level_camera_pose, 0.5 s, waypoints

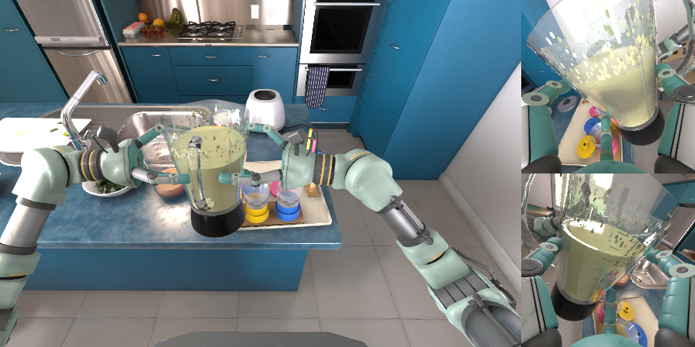R -42 326 385, -97 5 23, 23 24 94, 115, tips 0 -76 145, 49 42 146, -45 32 146. L -150 327 386, 98 7 19, 20 -24 -95, 117, tips 0 78 145, 43 -45 145, -48 -33 146. Base. Head 0 43. Camera 643, 0 69 73, 100 0 0
R489581346403505523523524594115t500500500i500500500m500500500 L463582347598507519520476405117t500500500i500500500m500500500 B500500500 E500500

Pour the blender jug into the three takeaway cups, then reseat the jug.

R483604340403508521523540589100t500509502i502487502m502492501 L463604340598509516519460410102t500489503i507516502m504508501
